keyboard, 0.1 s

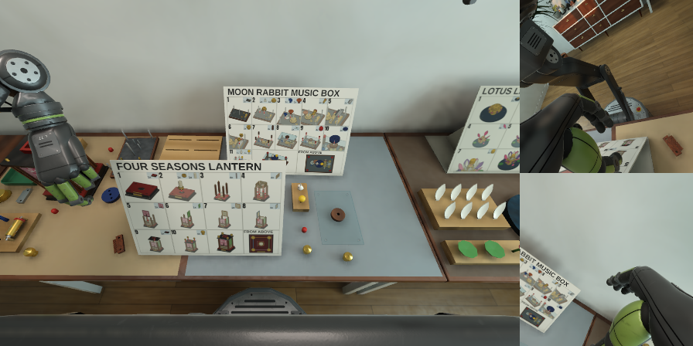R 290 112 435, 0 100 0, 0 0 100, 96, tips 15 -12 123, 21 106 124, 4 106 125, -13 107 122, -28 104 102. L -375 405 244, -1 100 1, -37 -1 93, 36, tips 15 -22 124, 23 -73 125, 6 -73 125, -10 -40 66, -21 -39 60. Base. Head 0 55. Camera 683, 0 82 57, 100 0 0

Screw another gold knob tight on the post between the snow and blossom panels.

R> a1 L> a1 x1 B -3 -6 0.0
